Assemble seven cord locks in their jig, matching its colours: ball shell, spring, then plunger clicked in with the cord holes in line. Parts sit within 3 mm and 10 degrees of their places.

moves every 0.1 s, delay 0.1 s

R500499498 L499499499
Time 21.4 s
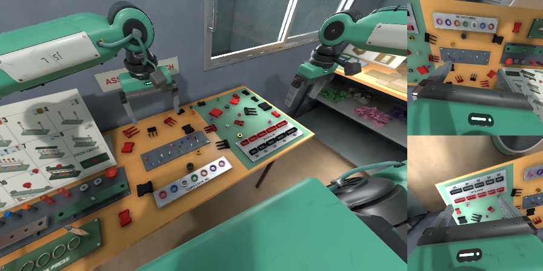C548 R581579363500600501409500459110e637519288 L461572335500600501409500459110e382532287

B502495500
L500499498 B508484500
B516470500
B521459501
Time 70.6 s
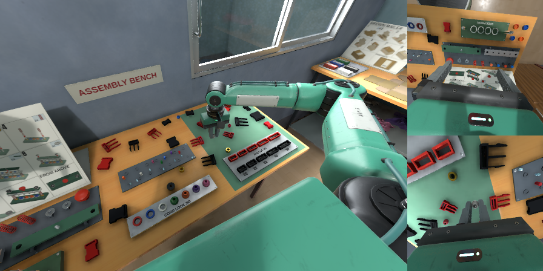C548 R506629366500600500406500465017e596566345 L369572262500600500409500459110e339552181

R483500471500481500500
R484500471499481500500
R484499471499481500500
R483499471500481500500
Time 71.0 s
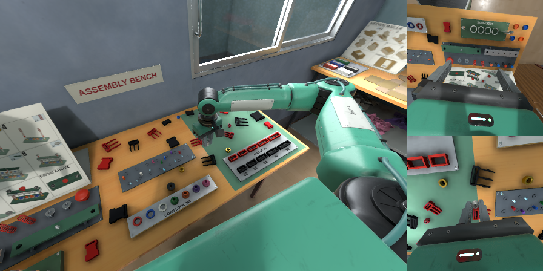C548 R498628354500600500420500441017e591567348 L369572262500600500409500459110e339552181

R483499472500482501500
R484500471500482501500e480500507
R484500471500481500500
R483499472499481500500
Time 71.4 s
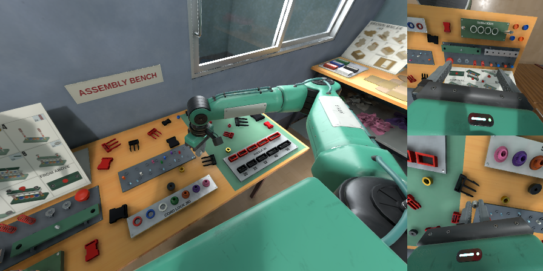C548 R491628342500600501439500421017e583567351 L369572262500600500409500459110e339552181

R483499472499482500500
R484499472500482500500
R484499472500481501500
R484499472500481501500
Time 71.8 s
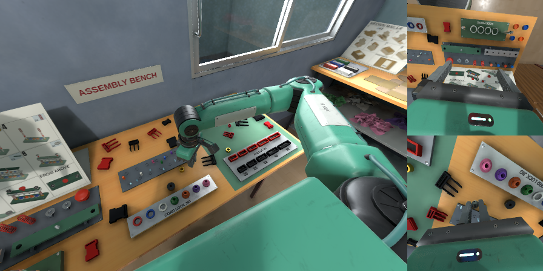C548 R483628329500600500464500407017e572568354 L369572262500600500409500459110e339552181

R484499472500482500500
R484499471500482500500e468499504
R484499472500482500500
R484499472500481500500
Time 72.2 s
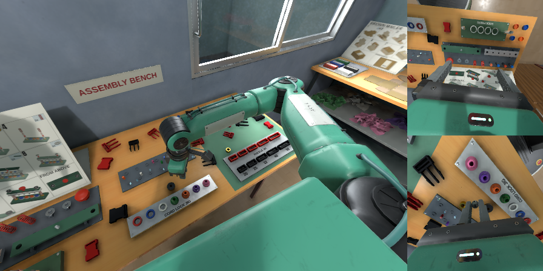C548 R475628317500600500491500400017e559569356 L369572262500600500409500459110e339552181

R484500472499481501500
R484500472499482501500
R484499472500482500500
R484499473500482500500
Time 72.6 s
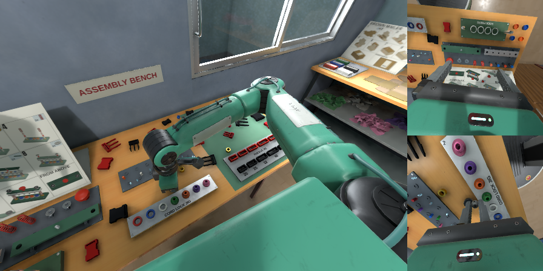C548 R468628305500600500519500402017e545570357 L369572262500600500409500459110e339552181

R486500476500484501500
R489502480500487501500
R494504486500491500500
R497506491500495500500
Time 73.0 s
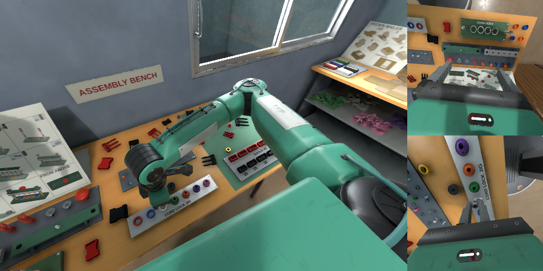C548 R461629295500600500542500409017e532570355 L369572262500600500409500459110e339552181

R499506496
R500505499499499500500
R501503500
R501501500
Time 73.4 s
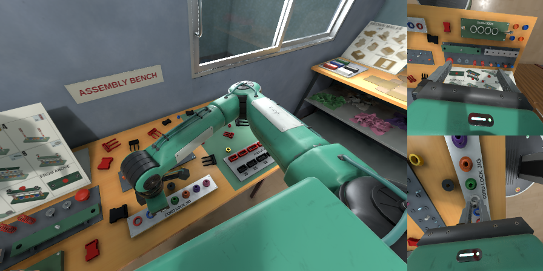C548 R460631293500600500547500411017e529572354 L369572262500600500409500459110e339552181

R501500500
hold
hold
R501502499
R501506499
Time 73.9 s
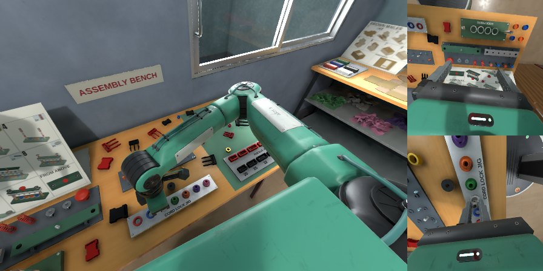C548 R460632293500600500547500412017e530573354 L369572262500600500409500459110e339552181

R501509500
R501509500
R502507500
R501504499
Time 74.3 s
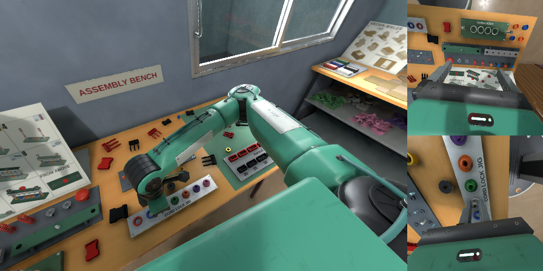C548 R460636293500600500547500411017e530575354 L369572262500600500409500459110e339552181

R501501499
R501500499501500500511
hold
hold
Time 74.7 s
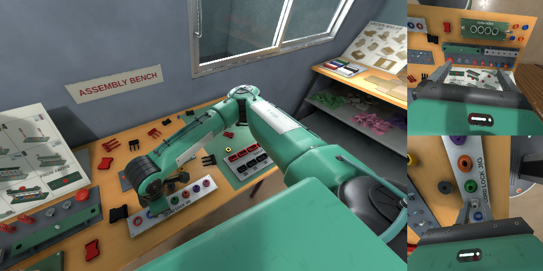C548 R460637293501600501547500411029e530575354 L369572262500600500409500459110e339552181

hold
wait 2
R501494500
R501487501
R501482506499502501500
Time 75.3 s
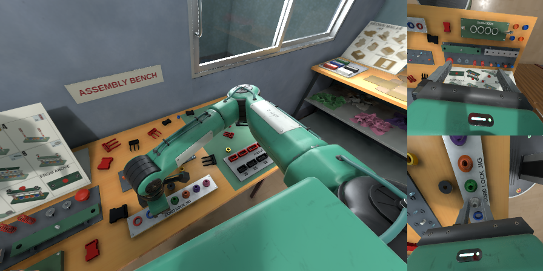C548 R460635293500600501547500411029e529575354 L369572262500600500409500459110e339552181

R501481515499505501500e513486505
R501487532499510502500
R500494546499514503500
R500498554499517504500
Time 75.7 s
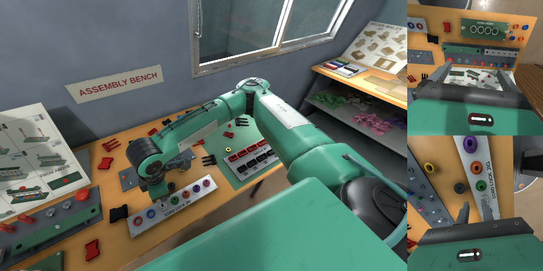C548 R460629303498600499537500407029e536570356 L369572262500600500409500459110e340552181

R500499556500517504500
R500500556500517503500
R500499555500517503500e524498500
R500499556500518504500e523496500
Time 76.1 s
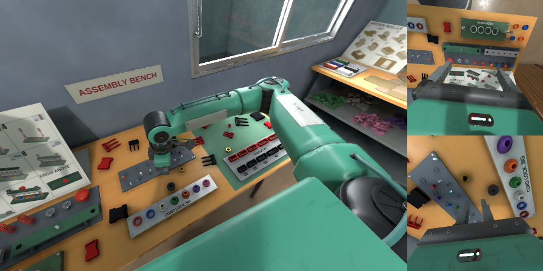C548 R459629327493600499512500401029e551570357 L369572262500600500409500459110e339552181

R500499557501518504500
R501500557501517504500
R500499557501517504500
R500499556501517504500
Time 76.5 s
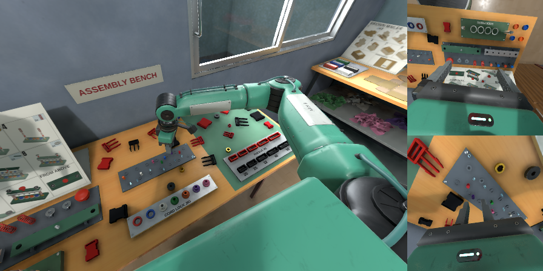C548 R460628352487599502486500401029e559569356 L369572262500600500409500459110e339552181

R500499556501517504500e501499500
R501500557502518503500
R501499558502518503500
R500499558503517504500
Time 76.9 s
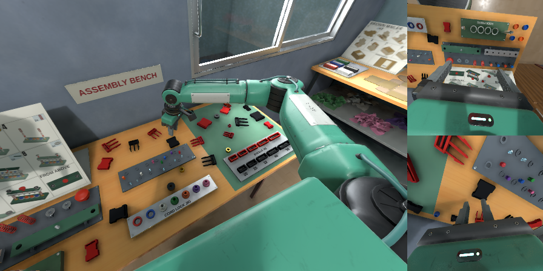C548 R460628377484598507460500408029e561569356 L369572262500600500409500459110e339552181

R500500557503517504500
R500500554503517503500e485499501
R500501552503516503500
R500504542502513502500
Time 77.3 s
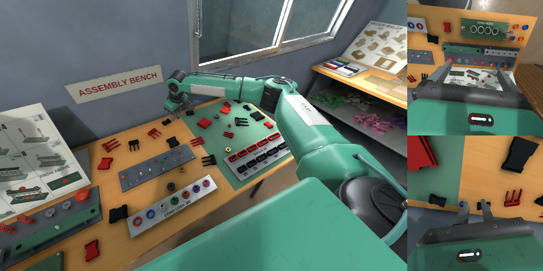C548 R460628402482597514439500421029e556570356 L369572262500600500409500459110e339552181

R501509528502509501500
R501510514
R500508504501501501500
R500504500
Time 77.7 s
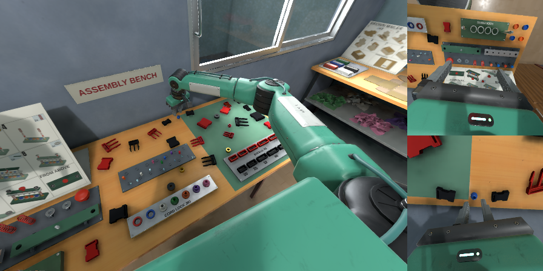C548 R460632412482597518430500428029e551572356 L369572262500600500409500459110e339552180

hold
R501500499
hold
hold
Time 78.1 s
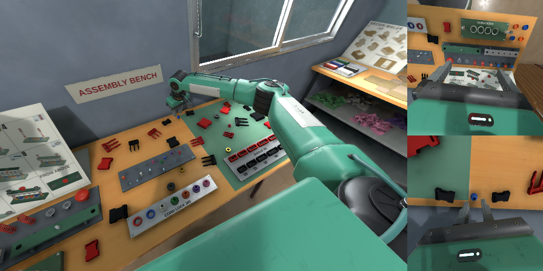C548 R460633413481597518430500428029e551572356 L369572262500600500409500459110e339552180

R501499499
hold
R502502499
R502506499
R502509499
R502510499
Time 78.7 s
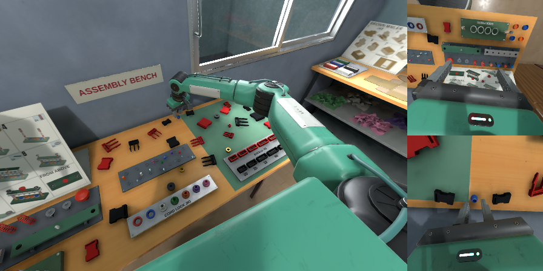C548 R460635412481597518430500428029e551573356 L369572262500600500409500459110e339552181

R502507499
R501503499
hold
R501500500500500500487
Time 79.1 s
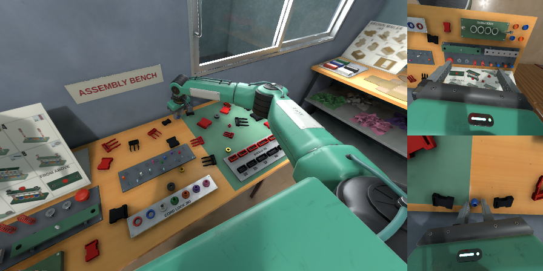C548 R460638412481596518430500428029e551575356 L369572262500600500409500459110e339552180

hold
hold
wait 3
R501493499
R501487498
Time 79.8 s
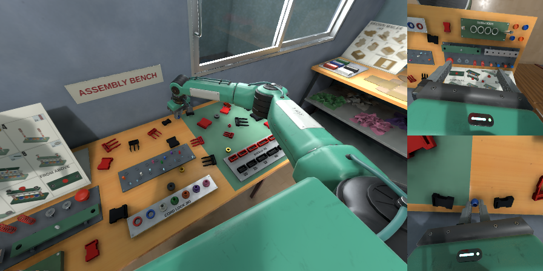C548 R460638412481597518430500428018e551575356 L369572262500600500409500459110e339552180

R501479494e502489502
R500475486e506486502
R499480469
R497488453500499500500
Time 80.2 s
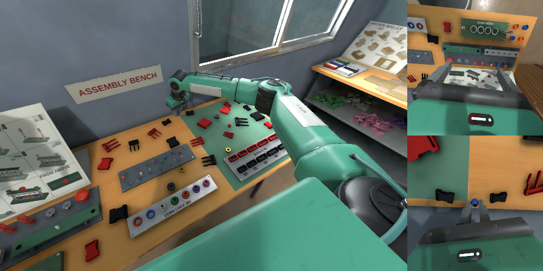C548 R460631410481596519430500428018e553571356 L369572262500600500409500459110e339552180

R497495445
R497498442499499500500e510501499
R497500442499499500500e505499500
R496500443
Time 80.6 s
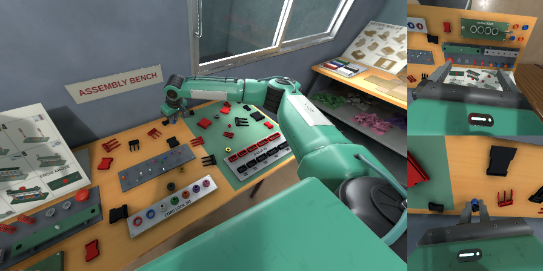C548 R458628388481596519431500428018e559570356 L369572262500600500409500459110e339552181

R497500443500498500500
R497499443
R497500442499499500500
R496500443499499500500e487504500
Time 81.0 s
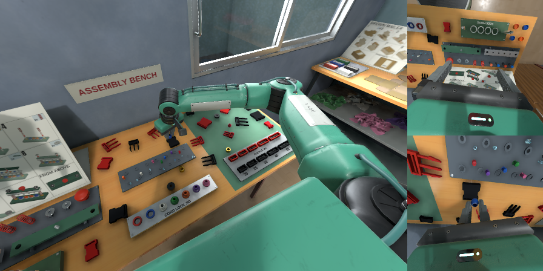C548 R456627363481596519432501426018e560570356 L369572262500600500409500459110e339551181

R496499443499498500500e483502500
R496499443e480503500
R497500444500499500500e478505500
R497499444500499500500
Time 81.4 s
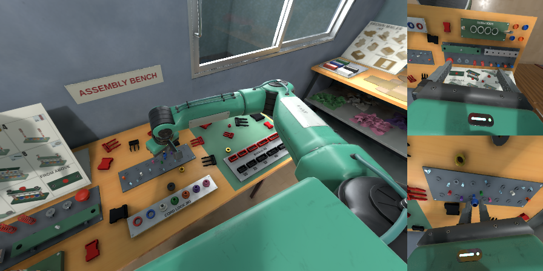C548 R454628339480596518434500425018e553572356 L369573262500600500409500459110e339552181

R497499443
R497499443499498500500
R497499445
R497499446500499500500e461508493
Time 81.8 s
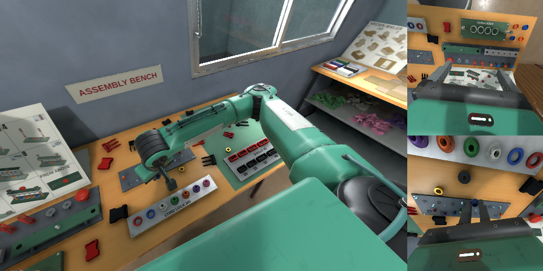C548 R452628315480596517435500424018e541576355 L369572262500600500409500459110e339552181

R497500451500499500500e461506491
R498501457e465506490
R499504469
R500506481499499500500
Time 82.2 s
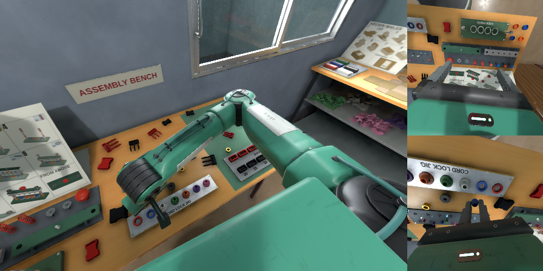C548 R450628294480596517436500423018e524579352 L369572262500600500409500459110e339552181

R501506491
R501505497500500500500
R501503499
R501502500
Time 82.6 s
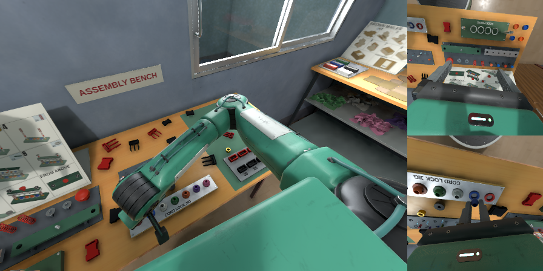C548 R449631288480597517436500423018e520581350 L369572262500600500409500459110e339552181

hold
hold
hold
R501502499
R501505499
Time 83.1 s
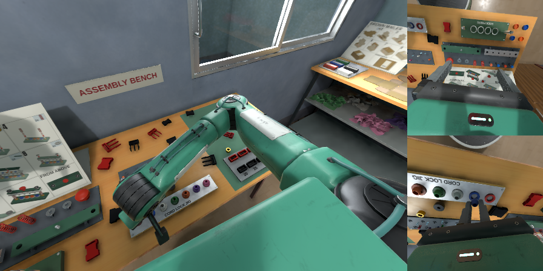C548 R449632288480597517436500423018e521582350 L369572262500600500409500459110e339552181

R501508500
R501509500
R501507500
R501504500
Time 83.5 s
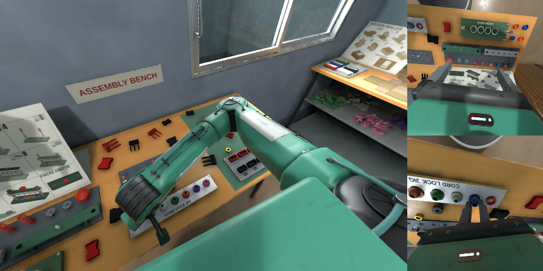C548 R449635288480597517436500423018e521584349 L369572262500600500409500459110e339552181

hold
R501500499500500500510
hold
hold
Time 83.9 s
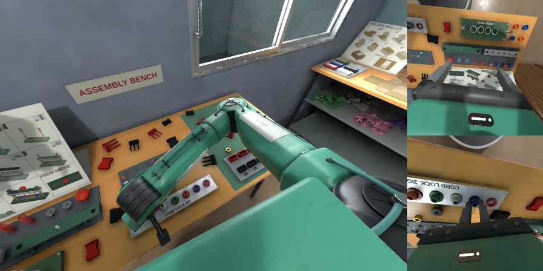C548 R449636289480597517436500423021e521584349 L369572262500600500409500459110e339552181

R501500500
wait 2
R501494500
R502488501
R505482505500498500500
